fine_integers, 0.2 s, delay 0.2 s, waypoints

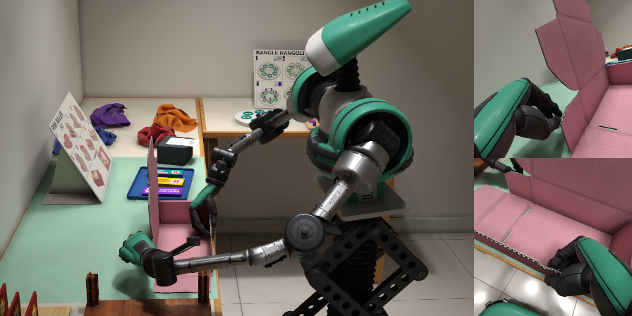R 395 -58 826, -25 44 -86, 96 0 -28, 0, tips 15 41 124, 22 54 125, 4 55 125, -13 54 121, -27 53 109. L 594 107 854, 0 -70 -71, -54 59 -59, 0, tips 14 -41 123, 22 -51 125, 5 -49 125, -13 -51 121, -28 -53 110. Base. Camera 627 1631 1688, -17 -92 -35, -99 17 3
39539,-5792,82627,-19116,-17898,-1621,0,1540,4114,12407,2162,5385,12490,440,5488,12471,-1252,5398,12136,-2715,5303,10949,59438,10683,85425,7738,-26109,10784,0,1448,-4134,12322,2154,-5096,12541,452,-4950,12468,-1292,-5125,12123,-2781,-5281,10965,0,0,0

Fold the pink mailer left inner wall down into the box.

39553,-5786,82090,-19215,-17789,-1520,0,1907,7229,10844,1999,3962,11875,465,4794,12164,-1213,5144,12091,-2705,5391,10947,58575,11344,84977,8151,-26734,8069,0,1463,-4392,12233,2121,-4860,12455,456,-4931,12461,-1292,-5178,12123,-2784,-5317,10964,-28,-10,2
